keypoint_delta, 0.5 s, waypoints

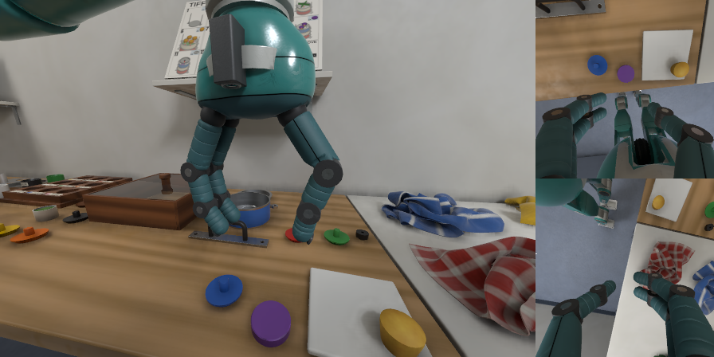R 322 -53 37, 0 100 -1, -8 1 100, 24, tips 0 -21 145, 12 20 146, -12 20 147. L -9 74 148, 2 100 -1, 94 -2 -33, 56, tips 0 41 146, 12 -33 147, -12 -33 147. Base. Head 9 14. Camera 229, 0 25 97, 100 0 0

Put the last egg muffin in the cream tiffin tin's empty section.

R500500500500500495499500504t500500500i500501500m500500500 L605554504486499518523500485t500484497i500509498m500509498 B500500500
